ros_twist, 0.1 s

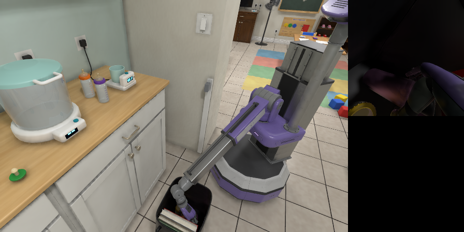R 656 274 154, 16 0 -99, -65 75 -11, 89, tips 14 -5 122, 21 99 120, 4 100 123, -12 101 120, -28 98 100. Camera 934 764 1374, -26 -76 -60, -95 32 2

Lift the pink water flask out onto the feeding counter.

twist: {linear: {x: 0.000, y: 0.000, z: 0.000}, angular: {x: 0.00, y: 0.00, z: 0.00}}
gripper: {position: 0.089}
thumb: {thumb_x: 0.000, thumb_y: 0.000, thumb_z: 0.000}
index: {index_x: 0.000, index_y: 0.000, index_z: 0.000}
middle: {middle_x: 0.000, middle_y: 0.000, middle_z: 0.000}
ring: {ring_x: 0.000, ring_y: 0.000, ring_z: 0.000}
little: {little_x: 0.000, little_y: 0.000, little_z: 0.000}
